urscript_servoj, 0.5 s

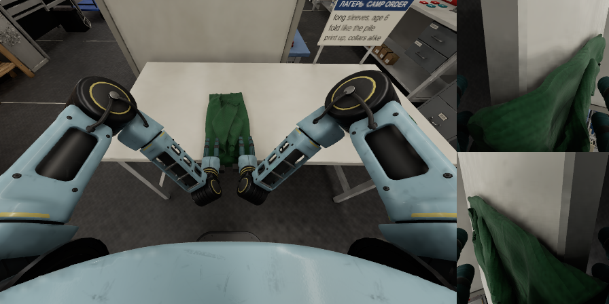R joints 96 6 -143 119 -164 87 145, 457 -68 -4, 87 0 -49, -49 0 -87, 112, tips 19 -64 131, 19 64 131, -19 64 131, -19 -64 131. L joints 94 5 -143 117 -164 88 146, 457 63 -13, 88 0 -48, 48 0 88, 112, tips 18 64 131, 19 -64 131, -19 -64 131, -19 64 131. Torso joints 643. Base. Head 0 57. Camera 123 0 529, 54 0 -84, 0 -100 0
servoj([1.6790, 0.0979, -2.5016, 2.0836, -2.8596, 1.5255, 2.5379]) # right
rq_move(0) # right
set_thumb([0.019, -0.064, 0.131]) # right
set_index([0.019, 0.064, 0.131]) # right
set_middle([-0.019, 0.064, 0.131]) # right
set_ring([-0.019, -0.064, 0.131]) # right
servoj([1.6414, 0.0794, -2.4997, 2.0467, -2.8667, 1.5337, 2.5408]) # left
rq_move(0) # left
set_thumb([0.018, 0.064, 0.131]) # left
set_index([0.019, -0.064, 0.131]) # left
set_middle([-0.019, -0.064, 0.131]) # left
set_ring([-0.019, 0.064, 0.131]) # left
set_torso([0.643])
set_base([0.000, 0.000, 0.0000])
set_head([-0.0002, 1.0005])

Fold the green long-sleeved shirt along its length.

servoj([1.6918, 0.1026, -2.4898, 2.1255, -2.8499, 1.5555, 2.5375]) # right
rq_move(64) # right
set_thumb([0.019, -0.054, 0.132]) # right
set_index([0.019, 0.051, 0.133]) # right
set_middle([-0.019, 0.051, 0.133]) # right
set_ring([-0.019, -0.051, 0.133]) # right
servoj([1.6602, 0.0872, -2.4840, 2.0973, -2.8541, 1.5670, 2.5376]) # left
rq_move(63) # left
set_thumb([0.018, 0.054, 0.132]) # left
set_index([0.019, -0.051, 0.133]) # left
set_middle([-0.019, -0.051, 0.133]) # left
set_ring([-0.019, 0.051, 0.133]) # left
